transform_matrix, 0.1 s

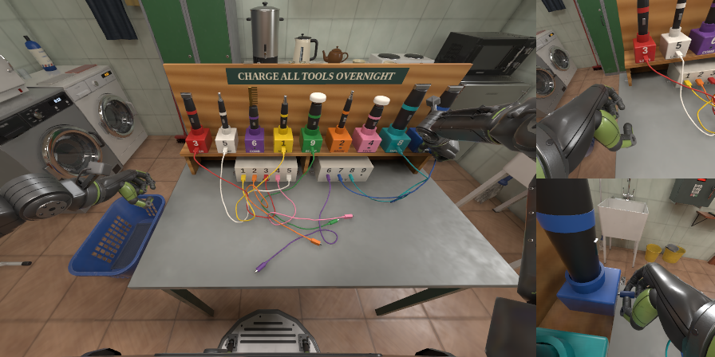R 633 -588 148, 48 -13 -87, -19 -98 5, 0, tips 14 36 105, 18 56 109, 6 45 63, -10 42 56, -22 41 51. L 431 333 147, 16 -44 -88, -96 -28 -3, 17, tips 17 -24 106, 17 -69 108, 7 -43 74, -10 -40 66, -21 -40 59. Base. Head 0 46. Camera 101 0 557, 70 0 -72, 0 -100 0
right matrix: 0.856 -0.188 0.481 0.633 -0.141 -0.981 -0.133 -0.588 0.497 0.046 -0.866 0.148; gripper: 0.000; thumb: 0.014 0.036 0.105; index: 0.018 0.056 0.109; middle: 0.006 0.045 0.063; ring: -0.010 0.042 0.056; little: -0.022 0.041 0.051
left matrix: 0.235 -0.959 0.157 0.431 -0.853 -0.280 -0.439 0.333 0.465 -0.031 -0.885 0.147; gripper: 0.017; thumb: 0.017 -0.024 0.106; index: 0.017 -0.069 0.108; middle: 0.007 -0.043 0.074; ring: -0.010 -0.040 0.066; little: -0.021 -0.040 0.059
base: 0.000 0.000 0.000
head: 0.000 0.801

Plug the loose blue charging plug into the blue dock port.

right matrix: 0.861 -0.143 0.488 0.640 -0.102 -0.989 -0.110 -0.588 0.498 0.045 -0.866 0.151; thumb: 0.022 0.063 0.084; index: 0.028 0.023 0.078; middle: 0.006 0.045 0.062; ring: -0.010 0.043 0.056; little: -0.021 0.041 0.052
left matrix: 0.235 -0.959 0.156 0.430 -0.854 -0.280 -0.439 0.333 0.465 -0.030 -0.885 0.146; thumb: 0.016 -0.024 0.107; index: 0.017 -0.070 0.108; middle: 0.007 -0.044 0.073
head: -0.002 0.800
